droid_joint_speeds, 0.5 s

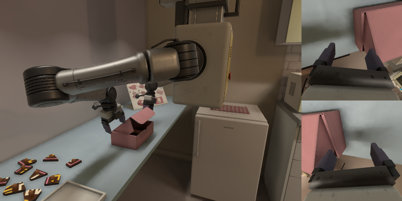R joints 52 68 -78 117 80 -63 38, 397 -294 977, -1 31 -95, 14 -94 -31, 94. L joints 79 38 -104 120 75 -60 69, 395 82 1011, -4 -29 -96, -25 -92 29, 83. Torso joints 632. Base. Camera -111 760 1347, 41 -88 -24, -91 -42 0

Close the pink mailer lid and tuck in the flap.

[0.00, 0.00, 0.00, 0.00, 0.00, 0.00, 0.00, 0.00, 0.26, -0.23, 0.07, -0.15, 0.45, -0.22, -0.71, 0.13, 0.000, 0.000, 0.000, 0.000]
